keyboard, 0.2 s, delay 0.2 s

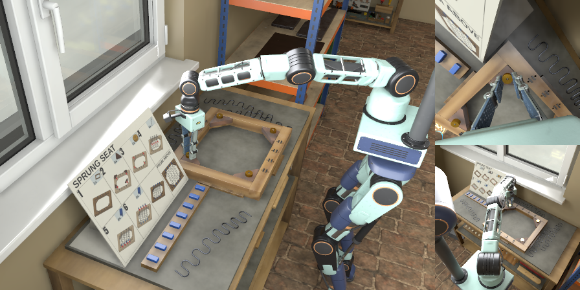R -51 988 1258, 0 100 0, -63 0 77, 25. Base. Camera 1070, 3 60 80, 100 -5 0

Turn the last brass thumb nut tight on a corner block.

> q18 z10
